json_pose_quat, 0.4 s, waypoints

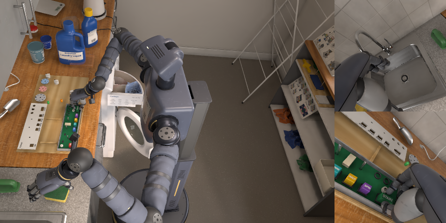R 441 -274 45, 7 -2 -100, 99 -15 7, 7, tips 15 32 123, 15 63 126, 7 44 72, -10 40 64, -22 39 58. L 489 388 402, 0 0 -100, -100 0 0, 96, tips 15 12 123, 21 -106 124, 4 -106 125, -13 -107 122, -28 -104 102. Base. Camera 323 920 1431, -21 -62 -76, -98 17 13
{"right": {"position": [0.441, -0.274, 0.045], "rotation": [0.031, 0.758, 0.651, 0.019], "gripper": 0.007, "thumb": [0.015, 0.032, 0.123], "index": [0.015, 0.063, 0.126], "middle": [0.007, 0.044, 0.072], "ring": [-0.010, 0.040, 0.064], "little": [-0.022, 0.039, 0.058]}, "left": {"position": [0.489, 0.388, 0.402], "rotation": [0.001, 0.707, -0.707, 0.000], "gripper": 0.096, "thumb": [0.015, 0.012, 0.123], "index": [0.021, -0.106, 0.124], "middle": [0.004, -0.106, 0.125], "ring": [-0.013, -0.107, 0.122], "little": [-0.028, -0.104, 0.102]}, "base": [0.000, 0.000, 0.000]}

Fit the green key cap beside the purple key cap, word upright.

{"right": {"position": [0.441, -0.274, 0.046], "gripper": 0.015, "thumb": [0.015, 0.025, 0.124], "middle": [0.006, 0.044, 0.072], "little": [-0.022, 0.039, 0.057]}}
